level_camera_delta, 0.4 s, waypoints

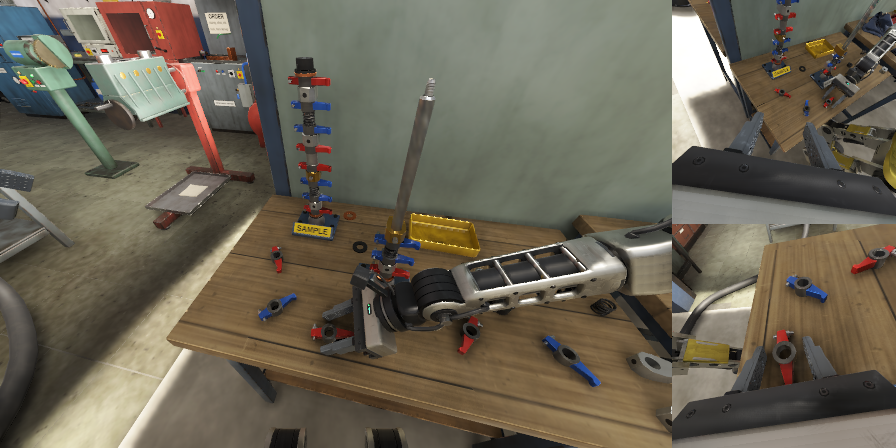R -12 429 180, -77 64 1, 1 0 100, 52. L -372 143 213, 63 64 44, 57 0 -82, 56. Base. Head 0 42. Camera 447, 0 66 75, 100 0 0

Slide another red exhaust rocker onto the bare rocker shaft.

R500500500500500500466 B500500500 E500499
